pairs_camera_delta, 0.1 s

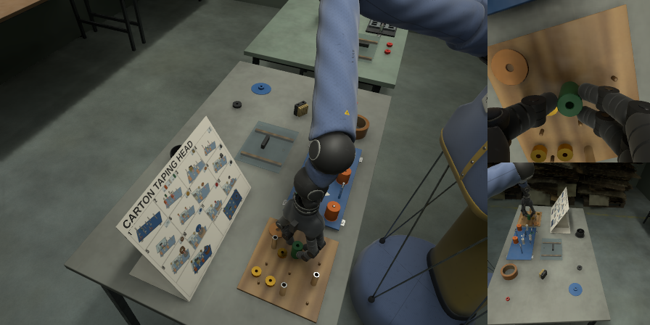R 148 226 939, 0 69 72, 73 49 -47, 23, tips 0 -25 177, 15 20 179, -15 21 179. Base. Camera 903, 0 -69 -73

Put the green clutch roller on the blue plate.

position x=+0 y=-25 z=-20 rotation rx=+0.0 ry=-0.2 rz=-0.2 grip=-17 thumb thumb_x=+0 thumb_y=+9 thumb_z=-3 index index_x=+0 index_y=-4 index_z=-2 middle middle_x=+0 middle_y=-6 middle_z=-2 | base forward=+0 left=+0 turn_left=+0.0
